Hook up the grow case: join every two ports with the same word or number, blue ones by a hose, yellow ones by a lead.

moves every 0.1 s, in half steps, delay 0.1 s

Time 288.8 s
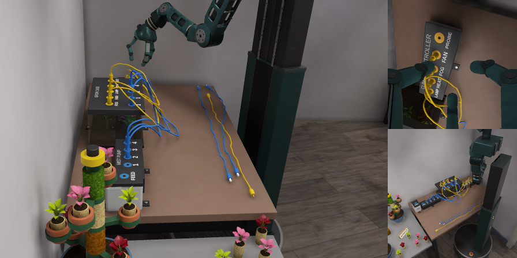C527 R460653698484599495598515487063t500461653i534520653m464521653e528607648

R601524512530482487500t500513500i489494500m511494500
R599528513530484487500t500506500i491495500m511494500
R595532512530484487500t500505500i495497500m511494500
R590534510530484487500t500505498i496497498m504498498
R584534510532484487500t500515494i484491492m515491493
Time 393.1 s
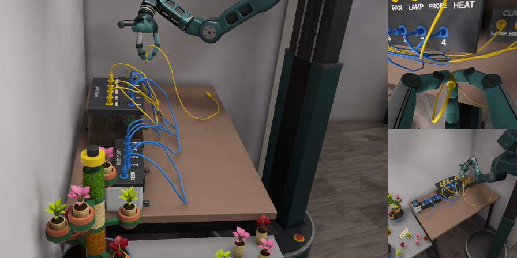C527 R467631639511595470537525590007t500489650i510506650m488507651e529604659

R506520488498490490500t499515491i479491487m524485482
R503512495499496496500t499515491i479491487m524485482
Rt499515491i479491487m524485482
Rt499515491i479491487m524485482
Rt499515491i479492487m524485482
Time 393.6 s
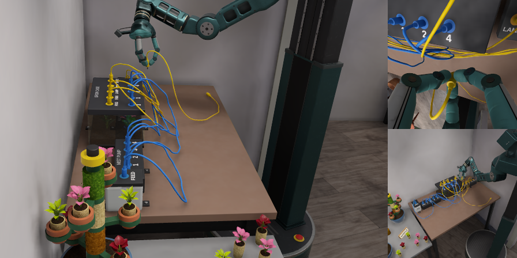C527 R469634637520593470533523592007t500489650i510506650m488507651e526600657

Rt499515491i479492487m524484482 B501500500
Rt499515491i479492487m524484482 B509500500
Rt499515491i479492487m524484482 B523500500
Rt499515491i479492487m524484482 B539500500
Rt499515491i479492487m524484481 B550500500
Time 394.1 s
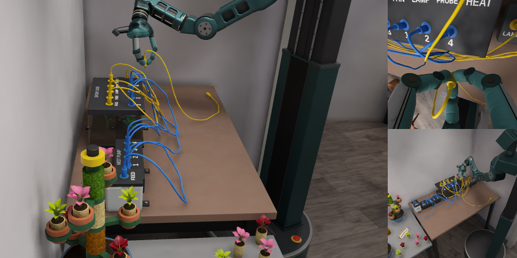C527 R465633635519593469533523592007t500489650i510506650m488507651e522600656

Rt499515491i479492487m524484481 B557500500
Rt499515491i480492487m524484481 B556500500
Rt500516491i478487484m523487484 B548500500
B535500500
B519500500
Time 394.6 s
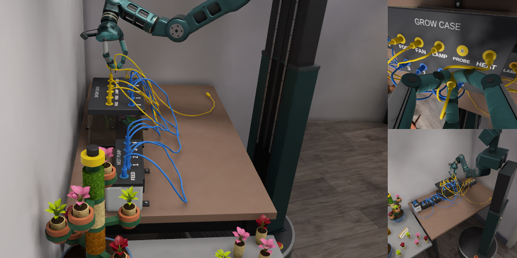C527 R439635621520593470533522592007t500489650i510506650m488507651e499600643

hold
hold
hold
hold
hold
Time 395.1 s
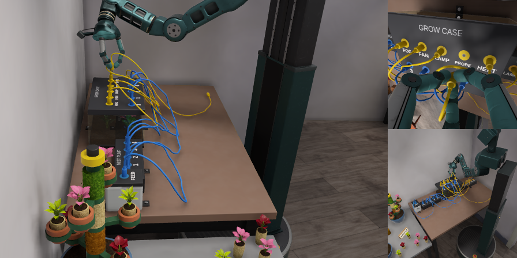C527 R438634620519593470533523592007t500489650i510506650m488507651e494600641

hold
hold
hold
hold
hold
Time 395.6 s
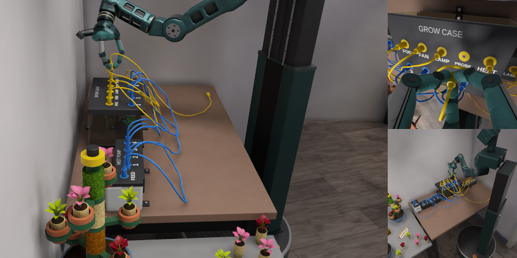C527 R437634620519593470533523592007t500489650i510506650m488507651e494600641

hold
R498516498
R500530500
R500536500
R498536500
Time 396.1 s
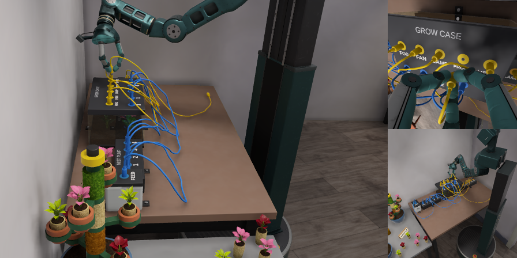C527 R437638620520593470533523592007t500489650i510506650m488507651e495601641

R498536500
R500534500
R500522500
hold
hold
